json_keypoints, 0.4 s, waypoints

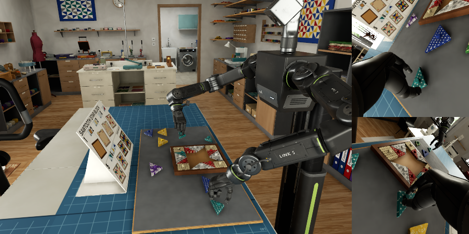R 484 -184 75, 1 -2 -100, -19 98 -2, 4, tips 12 27 105, 13 49 106, 6 37 56, -8 35 50, -18 34 46. L 424 342 46, 0 0 -100, -86 51 0, 24, tips 13 -14 104, 13 -64 105, 5 -37 63, -8 -34 55, -18 -33 50. Base. Camera 636 1031 597, -9 -94 -33, -99 10 -2
{"right": {"points": [483.5, -182.3, 195.1, 486.6, -196.0, 75.3, 482.1, -172.4, 74.9], "thumb": [12.5, 26.6, 104.6], "index": [13.3, 49.1, 105.9], "middle": [5.6, 37.2, 56.2], "ring": [-8.0, 34.6, 49.9], "little": [-17.8, 33.5, 45.6]}, "left": {"points": [424.4, 342.1, 166.0, 405.3, 353.3, 46.0, 443.3, 331.0, 45.9], "thumb": [12.7, -14.0, 104.3], "index": [12.9, -64.5, 105.4], "middle": [4.8, -36.9, 62.5], "ring": [-8.2, -33.7, 55.3], "little": [-17.6, -33.0, 49.6]}, "base": [0.0, 0.0, 0.000]}

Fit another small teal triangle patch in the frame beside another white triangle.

{"right": {"points": [438.6, -128.2, 197.5, 437.8, -139.4, 77.6, 440.6, -119.6, 77.4], "thumb": [13.5, 34.0, 102.7], "index": [14.0, 42.9, 104.0], "middle": [5.6, 37.2, 56.9], "ring": [-8.1, 34.6, 50.2], "little": [-17.4, 33.6, 45.7]}, "left": {"points": [424.4, 342.2, 166.0, 405.4, 353.3, 46.0, 443.3, 331.0, 46.0], "thumb": [12.6, -14.2, 104.3], "index": [12.1, -64.7, 104.7], "middle": [4.8, -37.0, 61.9], "ring": [-8.2, -33.6, 55.2], "little": [-17.4, -33.1, 49.7]}, "base": [0.1, 0.0, 0.000]}
